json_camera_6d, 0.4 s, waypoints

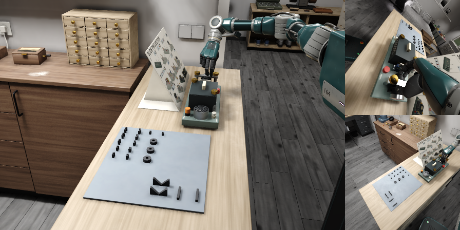R 183 -203 1533, -3 87 49, -38 44 -81, 31, tips 15 23 124, 23 70 125, 6 69 125, -10 40 66, -22 39 59. Base. Camera 695, 2 -87 -49
{"arm": {"position": [0.183, -0.203, 1.533], "rotation": [0.922, 0.215, -0.321, -0.385, 0.441, -0.811], "gripper": 0.031, "thumb": [0.015, 0.023, 0.124], "index": [0.023, 0.070, 0.125], "middle": [0.006, 0.069, 0.125], "ring": [-0.010, 0.040, 0.066], "little": [-0.022, 0.039, 0.059]}, "base": [0.000, 0.000, 0.000]}

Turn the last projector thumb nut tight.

{"arm": {"position": [0.229, -0.196, 1.521], "rotation": [0.921, 0.220, -0.320, -0.387, 0.439, -0.811], "gripper": 0.032, "thumb": [0.016, 0.024, 0.124], "index": [0.023, 0.070, 0.125], "middle": [0.006, 0.070, 0.125], "ring": [-0.010, 0.040, 0.065], "little": [-0.021, 0.039, 0.059]}, "base": [0.000, 0.000, -0.001]}
